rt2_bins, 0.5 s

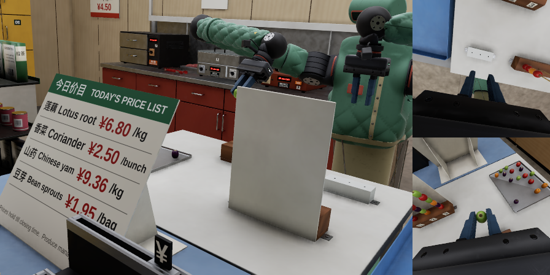R 764 -314 267, 66 -28 -70, -39 -92 0, 23. L 745 58 289, 0 0 -100, -16 -99 0, 28. Base. Camera 1923 207 476, -84 -46 -28, -49 87 5

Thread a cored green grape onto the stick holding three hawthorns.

0 74 198 149 128 128 173 207 128 128 128 128 128 128 191 128 128 128
